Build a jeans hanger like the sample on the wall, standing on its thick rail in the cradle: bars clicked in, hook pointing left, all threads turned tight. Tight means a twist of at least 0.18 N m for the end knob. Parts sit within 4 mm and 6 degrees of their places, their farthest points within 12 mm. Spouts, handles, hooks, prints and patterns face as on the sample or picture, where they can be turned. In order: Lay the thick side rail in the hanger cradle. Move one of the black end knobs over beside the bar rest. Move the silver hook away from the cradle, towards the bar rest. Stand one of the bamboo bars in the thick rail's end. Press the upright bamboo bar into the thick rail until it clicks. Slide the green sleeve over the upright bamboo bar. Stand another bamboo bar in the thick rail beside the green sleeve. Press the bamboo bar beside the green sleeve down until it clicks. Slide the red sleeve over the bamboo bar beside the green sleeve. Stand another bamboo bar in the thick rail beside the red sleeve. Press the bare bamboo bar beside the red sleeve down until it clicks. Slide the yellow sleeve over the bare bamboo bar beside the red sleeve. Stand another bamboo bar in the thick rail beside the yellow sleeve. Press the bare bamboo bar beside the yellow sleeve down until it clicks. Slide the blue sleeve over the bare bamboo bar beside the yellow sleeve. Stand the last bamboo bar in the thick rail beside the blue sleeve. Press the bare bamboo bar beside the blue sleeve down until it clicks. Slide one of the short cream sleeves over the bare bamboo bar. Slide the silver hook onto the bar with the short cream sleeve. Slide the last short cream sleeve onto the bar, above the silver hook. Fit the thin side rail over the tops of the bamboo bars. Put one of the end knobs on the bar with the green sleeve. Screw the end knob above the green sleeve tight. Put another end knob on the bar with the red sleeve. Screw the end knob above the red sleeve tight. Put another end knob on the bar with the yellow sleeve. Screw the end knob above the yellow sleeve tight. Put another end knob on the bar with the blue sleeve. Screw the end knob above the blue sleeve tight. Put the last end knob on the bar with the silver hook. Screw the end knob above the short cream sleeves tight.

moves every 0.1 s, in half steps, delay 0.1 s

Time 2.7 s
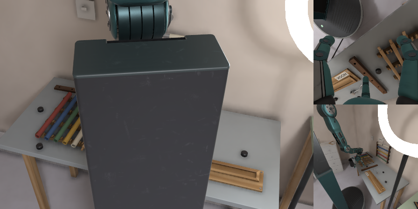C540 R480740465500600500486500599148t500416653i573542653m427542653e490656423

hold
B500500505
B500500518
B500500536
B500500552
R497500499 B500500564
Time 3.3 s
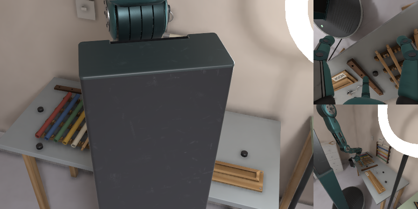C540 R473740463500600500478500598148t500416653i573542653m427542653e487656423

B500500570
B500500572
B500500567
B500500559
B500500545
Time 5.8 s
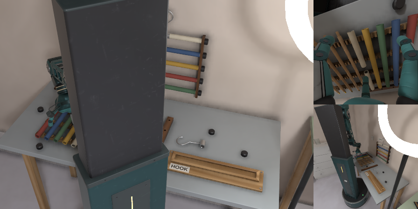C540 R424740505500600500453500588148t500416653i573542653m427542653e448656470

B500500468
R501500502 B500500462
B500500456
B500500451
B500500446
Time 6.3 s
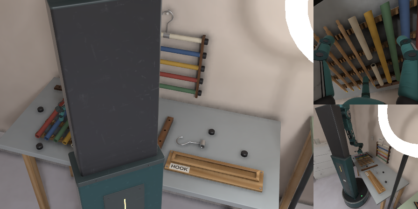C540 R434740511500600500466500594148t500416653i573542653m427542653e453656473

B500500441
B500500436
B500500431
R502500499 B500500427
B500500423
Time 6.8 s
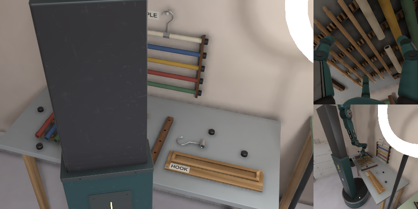C540 R450740517500600500486500599148t500416653i573542653m427542653e460656475

B500500420
B500500417
B500500415
B500500412
B500500410
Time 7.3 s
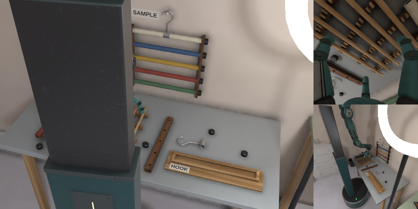C540 R475740518500600500515500599148t500416653i573542653m427542653e471656476

B500500409
B500500410
B500500409
B500500409
B500500410
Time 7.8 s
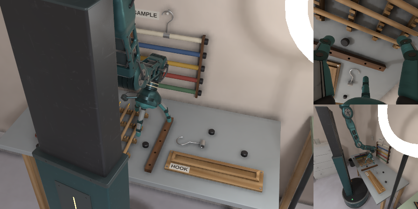C540 R500740512500600500546500589148t500416653i573542653m427542653e483656472

B500500412
B500500413
B500500415
B500500418
B500500421
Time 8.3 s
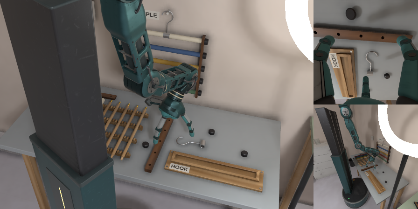C540 R524740496500600500573500569148t500416653i573542653m427542653e496656464

B500500425
B500500429
B500500433
B500500437
B500500443
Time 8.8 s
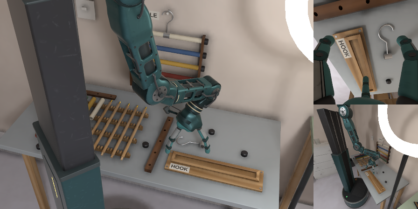C540 R537740481500600500588500548148t500416653i573542653m427542653e502656456

B500500448
B500500454
B500500459
B500500466
B500500472
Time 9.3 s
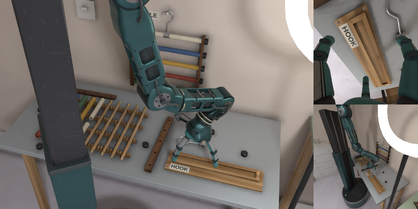C540 R543740470500600500594500535148t500416653i573542653m427542653e504656452

B500500478
B500500484
R499500503 B500500491
hold
hold
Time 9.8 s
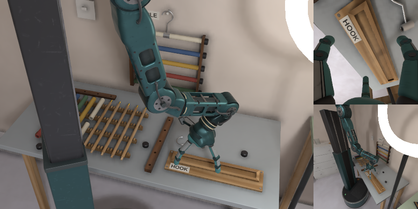C540 R545740465500600500596500529148t500416653i573542653m427542653e505656449

hold
R494500505500504500500t500504500i496498500m504498500
R487498513500508500500t500510500i492495500m508495500
R476498528501514497500t500511500i490494500m510494500
R464496540501520497500t500509500i491495500m509495500
R449490555501526497500t500507500i491495500m509495500
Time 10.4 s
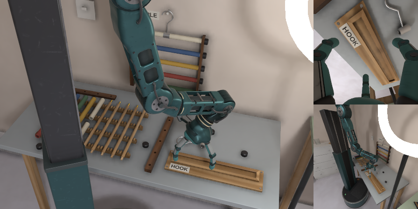C540 R540740471501600500598499520127t500428653i562536653m438536653e501657449

R440486564501532497500t500505500i491495500m509495500
R435478566502536499500t500505500i491495500m509495500
R433472567503536501500t500506500i491495500m509495500
R433466567504536503500t500508500i491495500m510495500
R433464563502534504500t500508500i490494500m510494500
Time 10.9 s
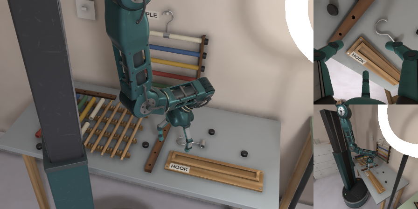C540 R524734487502600500599498490099t500438653i548528653m452528653e491658445

R440464555502530504500t500508500i490494500m510494500
R452468547502526504500t500508500i490494500m510494500
R467478532502518504500t500508500i490494500m511494500
R480488519501510502500t500509500i489494500m511494500
R491494509t500512500i495497500m505497500
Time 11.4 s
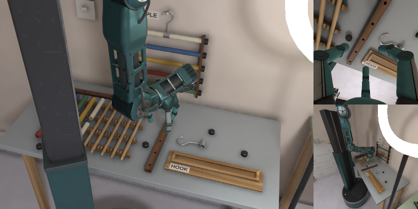C540 R512727497500600500596500471066t500451653i533519653m468519653e487658443

Rt500512500i495497500m504498500
Rt500512500
Rt500507498i489493496m511493496
R500502500500502500500t500502500i499500500m501499500
R500510500t500502500e499510498
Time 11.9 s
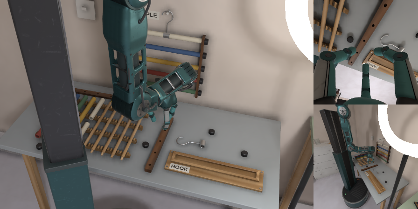C540 R512727498500600500595500470043t500466652i524514651m476514651e487658442

R500526500e499526498
R499542498i502501500m498501500e500540500
R500552500e500544500
R500554500e501544502
R500546500e500544500
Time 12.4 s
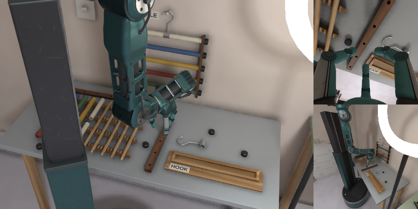C540 R512736498500600500595500469048t500468652i528516652m472516652e487665442

R500532500e499544498
R500516500e499530498
hold
hold
hold
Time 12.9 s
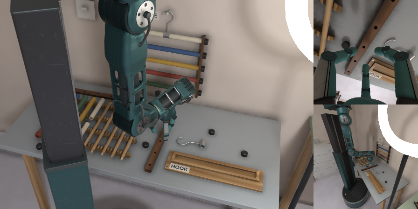C540 R512742498500600500595500470048t500468652i528516652m472516652e487673442

hold
R502508499
R502516499
R500530500
R501540502
R500544500503498501500
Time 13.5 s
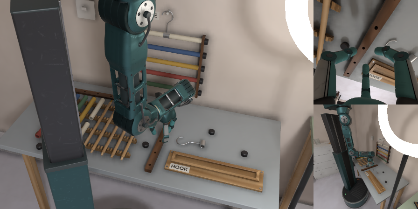C540 R512745498500600500595500469048t500468652i528516652m472516652e488673443

R503540501
R502532499
R500522500
hold
R500504500
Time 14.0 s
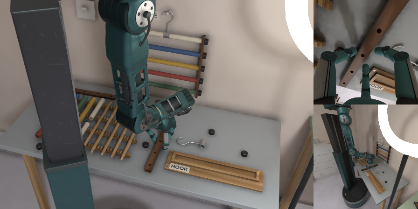C540 R512754498500600501595501470048t500468652i528516652m472516652e489673445

hold
hold
Rt500503500i498499500m502499500
Rt500505500i496498500m504498500
Rt500505500
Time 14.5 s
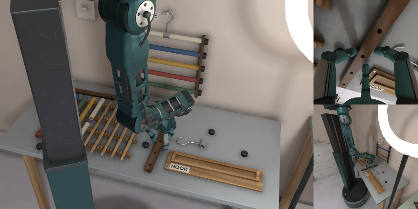C540 R512755498500600501595501470046t500469652i527516652m473516652e490673445

Rt500505500i496498500m504498500
Rt500505500i496498500m504498500
Rt500500499i496498500m504498500
Rt500499500i495497500m499500500
Ri495497500
Rt500501500i495497500
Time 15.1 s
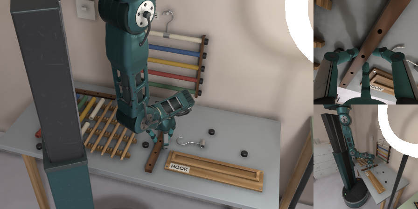C540 R512755498500600501595501470037t500472653i522513653m477513653e490673445

Ri494497499
Rt500505498i494497497m505497498
Rt500514495i485491492m515491494
Rt500522490i477486485m524486487
Rt500524489i475486484m522487487
